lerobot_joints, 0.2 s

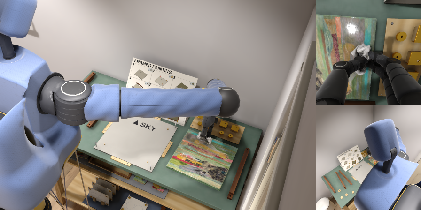R joints 85 60 -119 83 -57 1 116, 718 -604 41, -1 1 -100, 100 -4 -1, 0, tips 0 -10 177, 15 3 178, -15 4 178. Torso joints 928. Base. Camera -646 -852 1571, 66 27 -70, 42 -91 5
{"j1.pos": 85.1, "j2.pos": 60.1, "j3.pos": -119.2, "j4.pos": 83.3, "j5.pos": -56.7, "j6.pos": 1.4, "j7.pos": 116.4, "grip.pos": 0, "thumb_x.pos": 0.0, "thumb_y.pos": -10.0, "thumb_z.pos": 176.9, "index_x.pos": 15.2, "index_y.pos": 3.3, "index_z.pos": 177.8, "middle_x.pos": -15.2, "middle_y.pos": 4.2, "middle_z.pos": 178.4, "t1.pos": 927.9, "forward.pos": 0.0, "left.pos": 0.0, "turn_left.pos": 0.0}

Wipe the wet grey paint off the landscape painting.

{"j1.pos": 84.6, "j2.pos": 62.6, "j3.pos": -119.0, "j4.pos": 86.9, "j5.pos": -56.2, "j6.pos": -0.8, "j7.pos": 117.0, "grip.pos": 0, "thumb_x.pos": 0.0, "thumb_y.pos": 10.8, "thumb_z.pos": 166.6, "index_x.pos": 15.2, "index_y.pos": -12.1, "index_z.pos": 170.1, "middle_x.pos": -15.2, "middle_y.pos": -12.4, "middle_z.pos": 170.5, "t1.pos": 927.5, "forward.pos": 0.0, "left.pos": 0.0, "turn_left.pos": 0.0}
